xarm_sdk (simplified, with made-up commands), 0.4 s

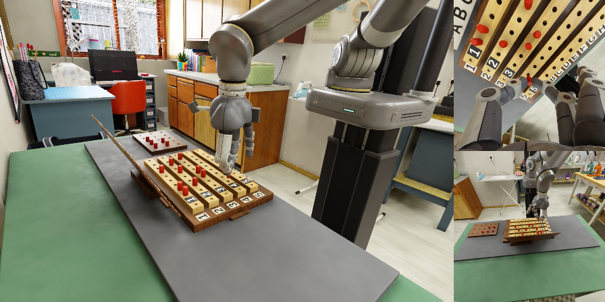R 524 45 99, -5 -5 -100, -73 -68 7, 5, tips 0 -15 174, 30 100 175, 0 14 177, -30 94 176. Camera 817 528 362, -47 -80 -37, -87 49 6
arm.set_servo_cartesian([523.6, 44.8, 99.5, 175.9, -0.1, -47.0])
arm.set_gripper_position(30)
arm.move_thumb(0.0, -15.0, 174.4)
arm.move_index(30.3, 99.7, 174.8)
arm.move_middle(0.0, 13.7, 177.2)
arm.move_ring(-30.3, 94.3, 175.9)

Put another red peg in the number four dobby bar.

arm.set_servo_cartesian([523.8, 44.5, 89.0, 175.9, -0.1, -47.0])
arm.set_gripper_position(0)
arm.move_thumb(0.0, 13.0, 159.0)
arm.move_index(30.3, 99.4, 174.9)
arm.move_middle(0.0, -30.2, 149.2)
arm.move_ring(-30.3, 94.4, 175.8)
